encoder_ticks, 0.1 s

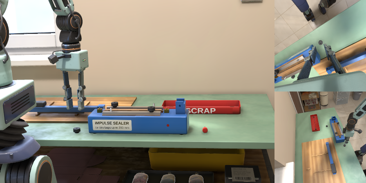R joints 14 27 -9 131 11 23 -18, 356 -137 107, -1 1 -100, 27 96 0, 33. Torso joints 417. Base. Camera -1110 -613 504, 96 17 -23, 16 -99 -5
2212,2356,1940,3540,2177,2311,1846,33,417,0,0,2048

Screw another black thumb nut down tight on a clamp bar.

2232,2396,1964,3539,2190,2271,1824,33,417,0,0,2048
